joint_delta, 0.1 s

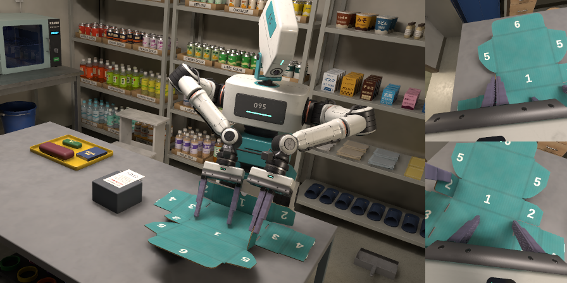R joints 115 5 -126 86 -98 51 85, 605 -6 20, 55 3 -83, 5 -100 0, 95. L joints 108 28 -114 80 -99 52 49, 685 142 71, 58 -9 -81, -17 -99 -1, 3. Torso joints 308. Base. Camera 1672 303 718, -89 -28 -37, -34 94 9

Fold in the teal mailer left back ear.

R486495492489499497501501 L524550475617394468609501 B500500500
